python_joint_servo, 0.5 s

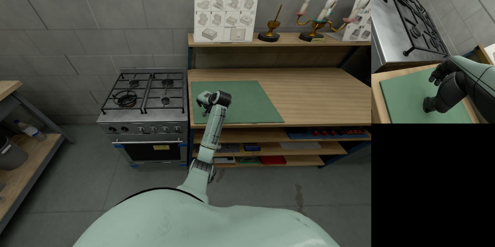R joints 50 33 94 26 -85 -50, 598 -457 930, 18 -29 -94, 98 7 17, 43, tips 20 24 148, 31 87 150, 8 87 149, -13 48 79. Torso joints 555. Base. Head -29 50. Camera 97 -38 1531, 56 -31 -77, -48 -88 0
arm.servo_j([0.864, 0.583, 1.649, 0.454, -1.477, -0.881])
arm.gripper.move(0.043)
arm.move_thumb(0.020, 0.024, 0.148)
arm.move_index(0.031, 0.087, 0.150)
arm.move_middle(0.008, 0.087, 0.149)
arm.move_ring(-0.013, 0.048, 0.079)
torso.move(0.555)
base.move(0.000, 0.000, 0.000)
head.move(-0.505, 0.874)

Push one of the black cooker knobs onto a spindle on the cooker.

arm.servo_j([0.937, 0.854, 1.223, 0.572, -1.666, -1.118])
arm.gripper.move(0.044)
arm.move_thumb(0.020, 0.025, 0.148)
